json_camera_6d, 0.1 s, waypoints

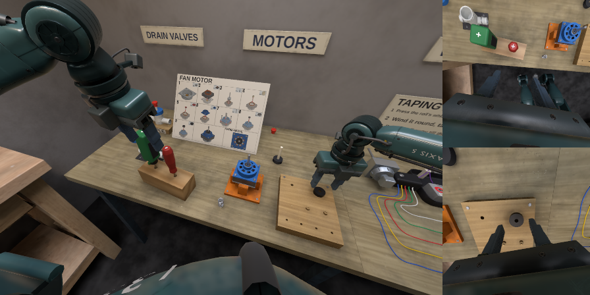R 327 117 524, -1 75 66, 99 9 -10, 52. L -169 -16 365, 9 61 78, 90 28 -32, 65. Base. Head 10 41. Camera 510, 0 -75 -66
{"right": {"position": [0.327, 0.117, 0.524], "rotation": [0.132, -0.652, 0.746, 0.991, 0.091, -0.096], "gripper": 0.052}, "left": {"position": [-0.169, -0.016, 0.365], "rotation": [0.419, -0.737, 0.530, 0.904, 0.284, -0.321], "gripper": 0.065}, "base": [0.000, 0.000, 0.000], "head": [0.170, 0.719]}

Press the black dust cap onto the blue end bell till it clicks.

{"right": {"position": [0.328, 0.138, 0.542], "rotation": [0.139, -0.653, 0.744, 0.990, 0.090, -0.107], "gripper": 0.052}, "left": {"position": [-0.169, -0.017, 0.365], "rotation": [0.427, -0.741, 0.519, 0.900, 0.291, -0.324], "gripper": 0.065}, "base": [0.000, 0.000, 0.000], "head": [0.167, 0.720]}
